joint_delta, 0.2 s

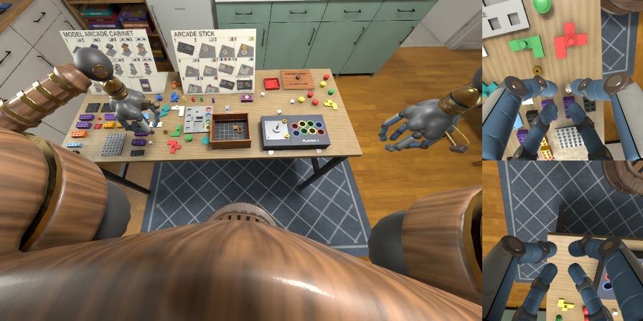R joints 95 89 -89 125 90 -92 -27, 447 -524 1000, 0 0 -100, 55 84 0, 30, tips 0 -25 178, 25 0 179, 0 25 179, -24 0 178. L joints 90 78 -92 129 80 -96 81, 456 453 939, 0 0 -100, -73 -68 0, 34, tips 0 30 178, 24 0 178, 0 -24 178, -24 0 178. Torso joints 293. Base. Camera 75 3 1517, 41 5 -91, 11 -99 0

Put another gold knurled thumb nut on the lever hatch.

R500496494500493503501499t500500500i500500500m500500500r500500500 L494494486489485510487498t500496500i500500500m500500500r500500500 T506 B500500500
